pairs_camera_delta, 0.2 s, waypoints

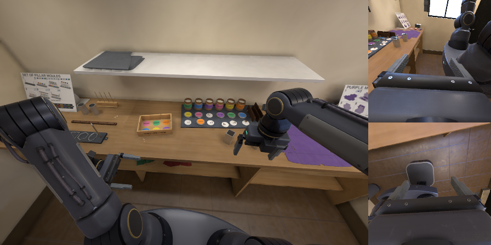R 246 112 476, 0 70 71, 99 12 -11, 110. L -208 201 548, 99 13 7, -4 71 -70, 110. Base. Head 9 46. Camera 750, 0 -70 -71

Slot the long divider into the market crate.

R: position x=+0 y=+1 z=-1 rotation rx=+0.1 ry=+0.0 rz=+0.0 | L: position x=+0 y=+1 z=-1 | base forward=+4 left=+1 turn_left=+0.1
